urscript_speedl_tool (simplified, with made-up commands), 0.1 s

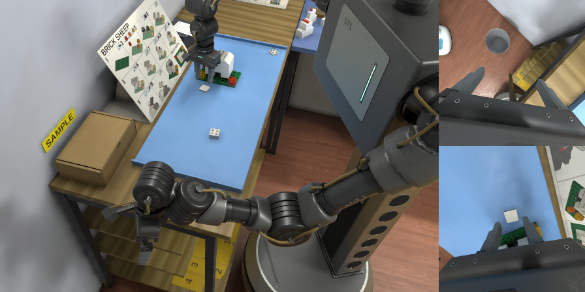R -29 863 1115, 0 100 0, -86 0 51, 45. L -161 815 429, -24 97 -5, -19 1 98, 110. Base. Camera 927, 2 75 67, 100 -3 0

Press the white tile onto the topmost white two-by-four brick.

right: speedl(in_tool([-0.001, 0.003, 0.023, 0.01, -0.02, -0.06]), a=5)
right: rq_move(150)
left: speedl(in_tool([0.000, 0.000, 0.000, 0.00, 0.00, 0.00]), a=5)
left: rq_move(0)
set_base([0.000, 0.000, 0.00])
